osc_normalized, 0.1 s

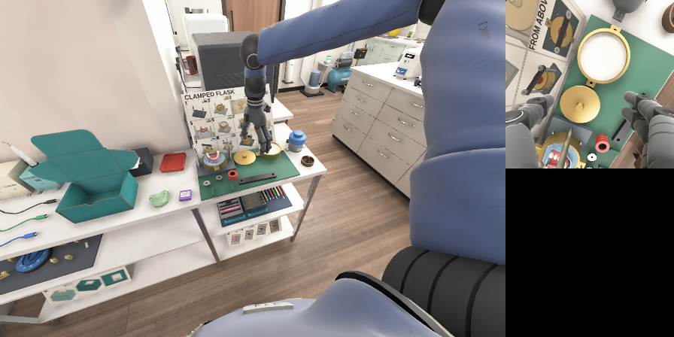R 737 -209 96, 0 0 -100, -93 -38 0, 121, tips 0 -74 177, 15 69 179, -15 69 179. Camera 135 -28 558, 68 -19 -71, -28 -96 0

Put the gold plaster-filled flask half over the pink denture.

[0.018, -0.136, -0.023, 0.000, 0.005, 0.125, -0.55, 0.000, 0.012, 0.001, 0.000, -0.012, -0.001, 0.000, -0.012, -0.001]
